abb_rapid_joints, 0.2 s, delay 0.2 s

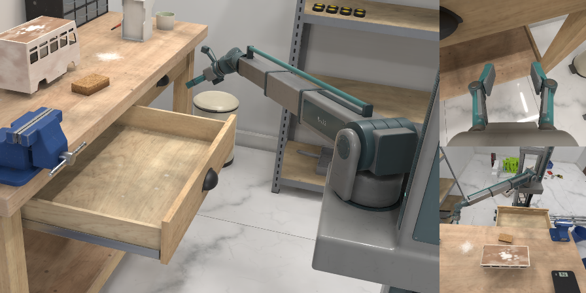R joints 58 83 239 242 46 -48 -63, 720 -840 734, 77 -22 -60, -27 -96 0, 56. Torso joints 504. Base. Camera 162 1206 1551, 18 -87 -46, -97 -24 7
MoveAbsJ [57.9,82.5,238.8,242.0,45.7,-48.2,-62.7], vmax, fine, tool0;
g_MoveTo 56.3;
Set_torso [503.7];
Set_base [0.0,0.0,0.0];

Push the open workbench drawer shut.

MoveAbsJ [60.0,83.6,228.3,231.5,42.7,-51.9,-61.4], vmax, fine, tool0;
g_MoveTo 96.0;
